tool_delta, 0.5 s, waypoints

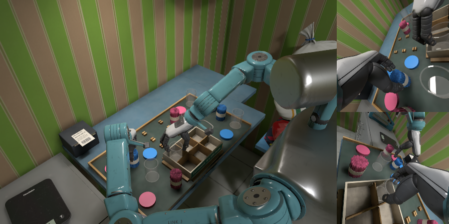R 15 733 662, 0 100 -2, -100 0 -3, 45, tips 16 16 124, 21 76 125, 4 76 125. L -151 733 647, 1 100 0, 3 0 -100, 52, tips 15 -13 125, 21 -80 125, 4 -80 125. Base. Camera 824, -1 64 77, 100 2 0

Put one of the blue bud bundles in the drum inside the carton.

R500500500500500500503t500498500i500502500m500501500 L500500502500500500485t500492500i500508500m500508500 B500500500
